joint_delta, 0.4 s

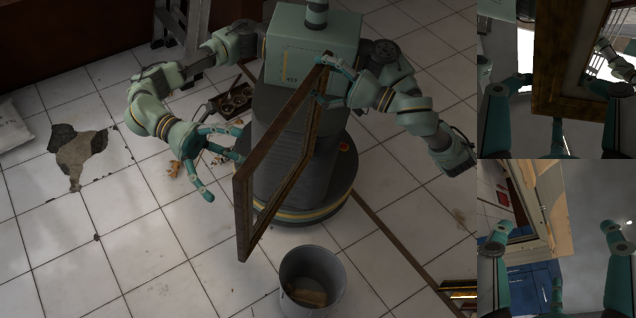R joints 93 37 -60 71 -57 56 164, 652 -89 1014, 34 94 -1, 66 -23 71, 142, tips 0 -81 147, 71 41 147, -71 41 146. L joints 75 40 -32 116 -54 63 89, 334 46 1012, -30 -95 2, 70 -24 -67, 76, tips 0 46 146, 38 -23 146, -43 -22 146. Torso joints 24. Camera 1131 64 1713, -57 -16 -81, -26 97 -1

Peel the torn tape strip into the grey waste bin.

R469547535584483486363470t500516500i483490500m518489500 L511488481447494531478485t500467490i463532478m544511485
